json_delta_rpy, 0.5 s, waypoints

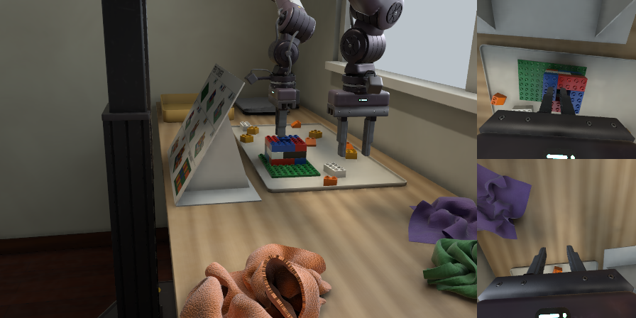R 357 -349 135, -1 0 -100, -100 3 1, 40. L 289 -22 98, 0 0 -100, 1 100 0, 13. Base. Camera -33 -1217 394, 16 94 -29, 99 -17 1

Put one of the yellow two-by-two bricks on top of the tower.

{"right": {"position": {"x": -1.6, "y": 1.5, "z": 1.0}, "rotation": {"roll": -0.1, "pitch": 0.0, "yaw": 0.0}}, "left": {"position": {"x": -32.8, "y": 198.1, "z": -26.4}, "rotation": {"roll": 0.1, "pitch": -0.3, "yaw": 18.4}, "grip": 0.41}, "base": {"forward": -0.2, "left": 0.2, "turn_left": 0.0}}
